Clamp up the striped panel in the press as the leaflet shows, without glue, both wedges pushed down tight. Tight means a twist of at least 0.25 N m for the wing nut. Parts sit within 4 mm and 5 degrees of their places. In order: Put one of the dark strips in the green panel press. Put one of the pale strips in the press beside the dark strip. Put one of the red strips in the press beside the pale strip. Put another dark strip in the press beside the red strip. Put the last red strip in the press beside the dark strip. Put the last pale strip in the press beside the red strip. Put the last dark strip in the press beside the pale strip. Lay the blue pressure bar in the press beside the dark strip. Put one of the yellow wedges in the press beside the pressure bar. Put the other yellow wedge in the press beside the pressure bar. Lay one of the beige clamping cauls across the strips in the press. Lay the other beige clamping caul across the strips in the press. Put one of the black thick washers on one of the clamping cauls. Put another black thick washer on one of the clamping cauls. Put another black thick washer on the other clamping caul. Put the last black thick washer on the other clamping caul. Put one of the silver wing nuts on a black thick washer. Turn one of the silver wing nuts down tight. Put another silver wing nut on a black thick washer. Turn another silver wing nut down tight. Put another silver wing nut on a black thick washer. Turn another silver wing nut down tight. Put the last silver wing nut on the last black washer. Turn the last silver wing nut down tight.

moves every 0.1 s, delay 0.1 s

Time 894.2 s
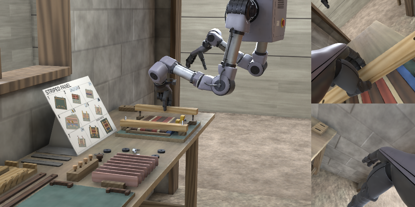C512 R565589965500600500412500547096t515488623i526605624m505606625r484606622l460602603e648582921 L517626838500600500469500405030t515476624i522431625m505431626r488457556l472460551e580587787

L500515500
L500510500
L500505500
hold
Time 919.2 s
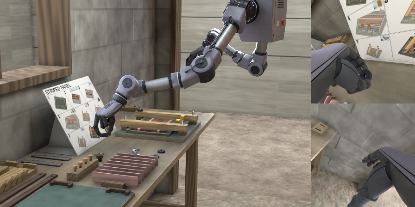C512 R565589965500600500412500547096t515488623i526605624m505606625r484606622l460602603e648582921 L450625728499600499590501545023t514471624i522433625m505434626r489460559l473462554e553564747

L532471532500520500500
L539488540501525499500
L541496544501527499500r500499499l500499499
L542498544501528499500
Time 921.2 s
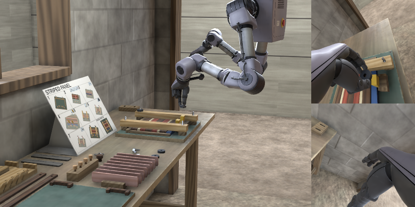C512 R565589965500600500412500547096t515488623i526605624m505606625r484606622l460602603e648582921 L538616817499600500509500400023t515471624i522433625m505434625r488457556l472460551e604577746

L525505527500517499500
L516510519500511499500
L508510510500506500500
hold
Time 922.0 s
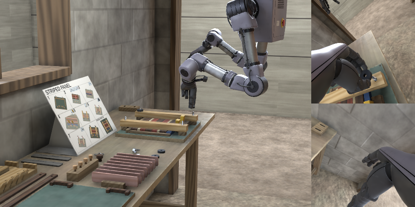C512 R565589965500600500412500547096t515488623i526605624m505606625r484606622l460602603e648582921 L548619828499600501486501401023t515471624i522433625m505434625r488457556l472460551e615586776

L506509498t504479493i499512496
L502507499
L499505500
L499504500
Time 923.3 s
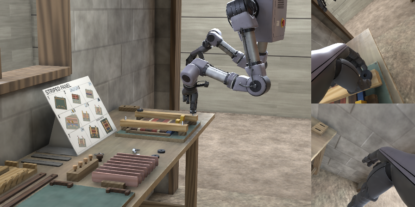C512 R565589965500600500412500547096t515488623i526605624m505606625r484606622l460602603e648582921 L550626827499600501486501401023t515472624i522433625m505435625r488457556l472460551e618585775

L500506500
hold
L500501500
hold
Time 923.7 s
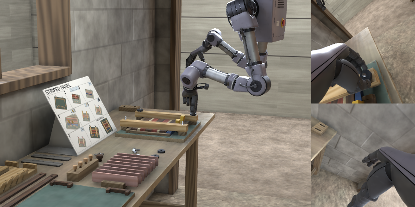C512 R565589965500600500412500547096t515488623i526605624m505606625r484606622l460602603e648582921 L550628827500600501486501401023t515472624i522433625m505435625r488457556l472460551e618585775

hold
Lt502483495i499508498m500508497
Lt501494499i500503499m500503499
Lt500501500i500499500m500499500
hold
Li500499500m500499500
Lt500500499i500499500
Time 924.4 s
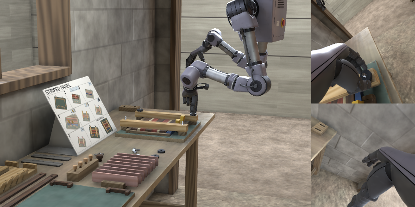C512 R565589965500600500412500547096t515488623i526605624m505606625r484606622l460602603e648582921 L550628827499600501486501401026t515474625i522432625m505433625r488457556l472460551e618585775

Lt500502500i500497500m500497500
Lt500508499i501493500m500493499r500501503l500501502
Lt500508500r500501505l501502505
Lt500505500m500496500r500501506l501503505
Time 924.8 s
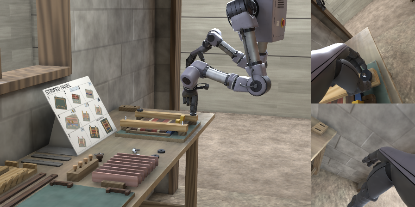C512 R565589965500600500412500547096t515488623i526605624m505606625r484606622l460602603e648582921 L550628827499600501486501401032t515476624i523429625m505430625r488457556l472460551e618585775

L500498500i500499500r500501506l500502506
L500485500i500501500r500501505
L497473497r500501504l500500503
L486476484500501499500
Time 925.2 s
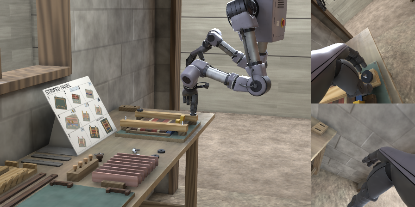C512 R565589965500600500412500547096t515488623i526605624m505606625r484606622l460602603e648582921 L550625827499600501486501401041t514481624i523425625m505426625r489459564l473463558e618585775

L474484469500502499500
L466492459500502500500
L465496457500502500500
L464498457500502499500
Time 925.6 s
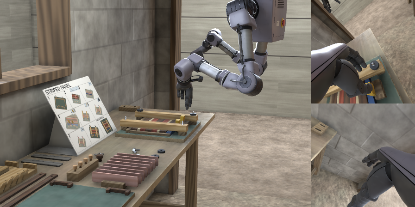C512 R565589965500600500412500547096t515488623i526605624m505606625r484606622l460602603e648582921 L541618816500600500484500401040t514481624i523426625m505426625r489460566l473463559e600578748

L462498455500502500500
L462498453500502500500
L465498453501503500500
L468499450501503500500
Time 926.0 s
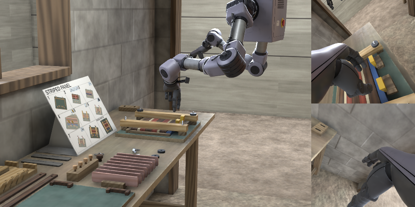C512 R565589965500600500412500547096t515488623i526605624m505606625r484606622l460602603e648582921 L525617797500600500480500402040t514481624i523426625m505426625r489460566l473463559e576551721

L473500448500502500500
L479501446499502500500
L484501445500502500500
L487501443500503500500
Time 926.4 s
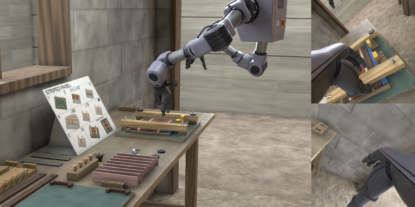C512 R565589965500600500412500547096t515488623i526605624m505606625r484606622l460602603e648582921 L513616774500600500476500403040t514481624i523426625m505426625r489460566l473463559e561526714

L489502443
L491503444500502499500
L492503444499503499500
L491505443499503500500
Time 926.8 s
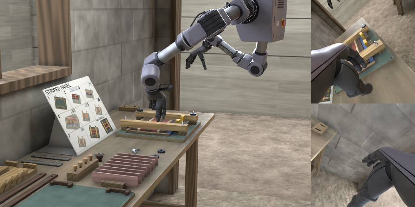C512 R565589965500600500412500547096t515488623i526605624m505606625r484606622l460602603e648582921 L507617749500600500473500404040t514481624i523426625m505426625r489460566l473463559e556516714

L491510447499503500500
L495523463
L499535483
L500535496
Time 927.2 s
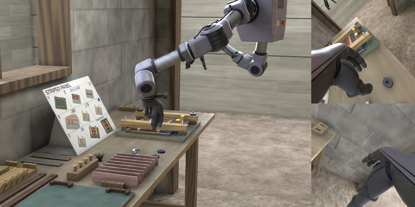C512 R565589965500600500412500547096t515488623i526605624m505606625r484606622l460602603e648582921 L504622727500600501470500405040t514481624i523426625m505426625r489460566l473463559e560532717

L500529501
L499517501
hold
hold
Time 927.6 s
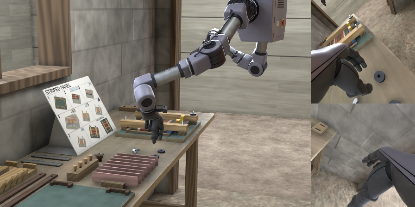C512 R565589965500600500412500547096t515488623i526605624m505606625r484606622l460602603e648582921 L504634726500600500470500405040t514481624i523426625m505426625r489460566l473463559e559546725

hold
L509500498500513500500
L518503496500524500500
L514513497500519500500
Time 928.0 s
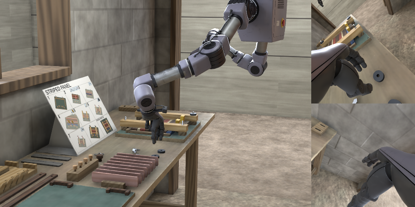C512 R565589965500600500412500547096t515488623i526605624m505606625r484606622l460602603e648582921 L505634726500600500462500407040t514481624i523426625m505426625r489460566l473463559e559547725

L507523498500509500500
L502524501500503500500
L500520501
L499511500
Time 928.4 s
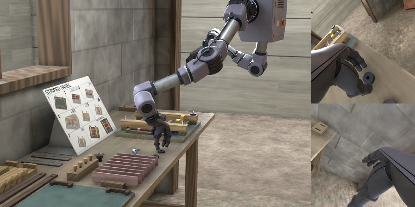C512 R565589965500600500412500547096t515488623i526605624m505606625r484606622l460602603e648582921 L509642725500600500446500416040t514481624i523426625m505426625r489460566l473463559e557554732

hold
hold
hold
Lt500498500i500501500m500502500
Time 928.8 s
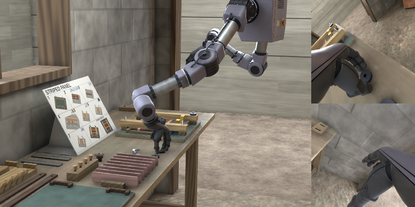C512 R565589965500600500412500547096t515488623i526605624m505606625r484606622l460602603e648582921 L509645725500600500446500416040t515481624i523426625m505426625r489460566l473463559e555556735

Lt500495500i500504500m500505500
hold
Lt500495500i500504500m500505500
Lt500496500i500504500m500505500
Lt500496500m500505500
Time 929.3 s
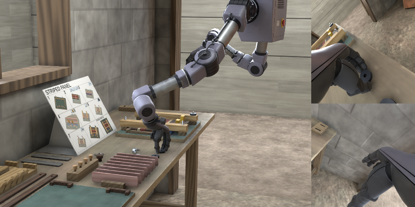C512 R565589965500600500412500547096t515488623i526605624m505606625r484606622l460602603e648582921 L509645725500600500446500416031t515477624i523429625m505431625r489460566l473463559e555556735

Lt500495500i500504500m500505500
Lt501500500i500504501m500501500
hold
Lt501491498i500502499m500504498r500500499
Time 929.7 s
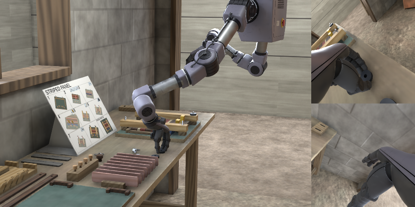C512 R565589965500600500412500547096t515488623i526605624m505606625r484606622l460602603e648582921 L509645725500600500446500416026t515475625i522433625m505435626r489460566l473463559e555556735

L501501500t501481495i500505498m500508497r500500497l500500498
Lt501478494i500507497m500509496
L500498500t501481495m500509497r500500497l500500497
L500487500i499509498m500510497r500500497
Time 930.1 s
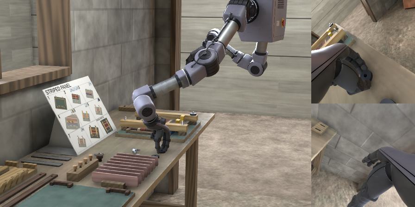C512 R565589965500600500412500547096t515488623i526605624m505606625r484606622l460602603e648582921 L509645725500600500446500416023t515473624i522433625m505435625r489460564l473463558e555556735

L499473499i499510497l500500498
L500459498t503480494m500511496r500500497l500500498
L500452501t503479493i499510497r500499497l500500498
L499452512501501500500l500499498
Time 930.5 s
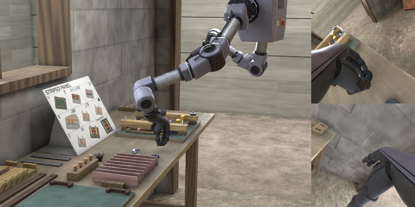C512 R565589965500600500412500547096t515488623i526605624m505606625r484606622l460602603e648582921 L509634724500600499446499416023t514473624i522434625m505436625r489460560l473463555e560547724

L498456524501503499500r500499497l500499498
L499470540501504499500
L499486550501505499500
L502494555501506500500r500499499l500499498
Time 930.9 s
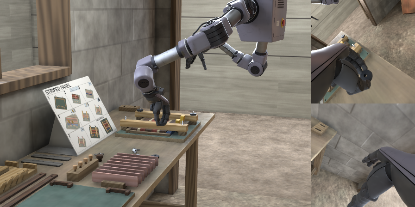C512 R565589965500600500412500547096t515488623i526605624m505606625r484606622l460602603e648582921 L509616734500600499442499418022t514472624i522433625m505436625r488458557l473462553e559524715

L505497554501506500500
L513498552501507500500
L523501548501507500500
L532502542501506500500
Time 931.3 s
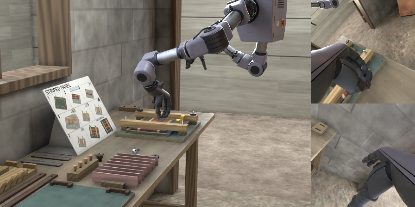C512 R565589965500600500412500547096t515488623i526605624m505606625r484606622l460602603e648582921 L511615758500600499435499424022t514472624i522433625m505436625r488457556l472461551e560532716

L537503537501506500500
L535502529500506500500
L530503524500504500500
L520508517501503499500
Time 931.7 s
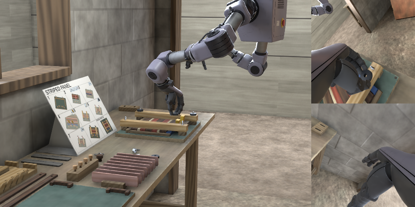C512 R565589965500600500412500547096t515488623i526605624m505606625r484606622l460602603e648582921 L526616774500600499428499431022t514472624i522433625m505436625r488457556l472461551e565535716

L512511510
L505508505
hold
Lt504480494m500511495l500499500
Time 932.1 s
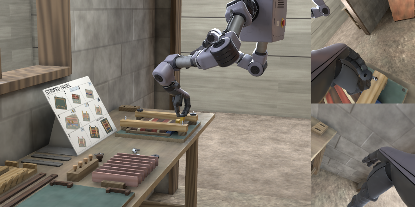C512 R565589965500600500412500547096t515488623i526605624m505606625r484606622l460602603e648582921 L533619779500600500426500433022t514472624i522433625m505436625r488457556l472461551e571544718

hold
L501501499
L503504496
L504507494
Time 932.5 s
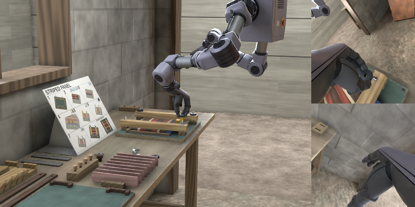C512 R565589965500600500412500547096t515488623i526605624m505606625r484606622l460602603e648582921 L533619779500600500426500433022t516472624i522433625m505436625r488457556l472460551e571544718

L503508495
L501507499
L500505500
L500504500
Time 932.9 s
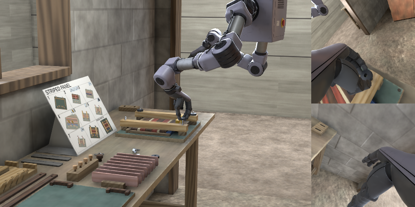C512 R565589965500600500412500547096t515488623i526605624m505606625r484606622l460602603e648582921 L534623777500600500426500433022t516472624i522433625m505436625r488457556l472460551e573545718

L500504500
L500504500
L500503500t501479494i499511497m500510496
hold
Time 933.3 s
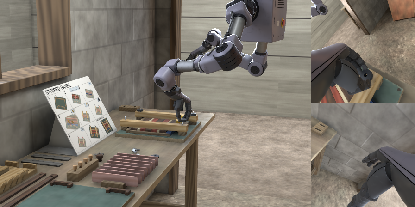C512 R565589965500600500412500547096t515488623i526605624m505606625r484606622l460602603e648582921 L534624777500600500426500433022t516472624i522433625m505437625r488457556l472460551e574547719

hold
L500488500
L500476501
L496483502500500501500
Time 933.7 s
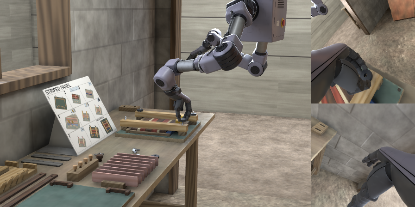C512 R565589965500600500412500547096t515488623i526605624m505606625r484606622l460602603e648582921 L534622777500600500426500433022t514472624i522434625m505436625r488457556l472460551e572545718

L495500505500500501500
L499505506
hold
hold
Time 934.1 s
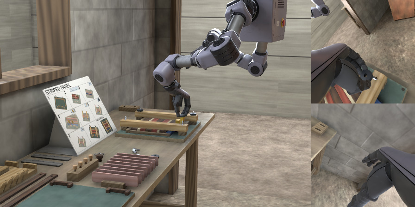C512 R565589965500600500412500547096t515488623i526605624m505606625r484606622l460602603e648582921 L533619779499600500426500433022t514472624i522434625m505436625r488457556l472460551e570542717

hold
hold
hold
L502505497
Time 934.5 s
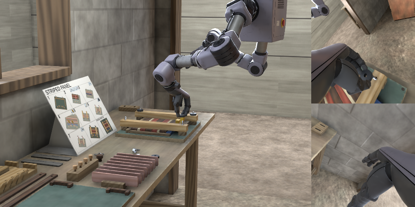C512 R565589965500600500412500547096t515488623i526605624m505606625r484606622l460602603e648582921 L533619779499600500426499433022t514472624i522434625m505436625r488457556l472460551e570542717

L505509495
L504509497
L502507499
L500505500
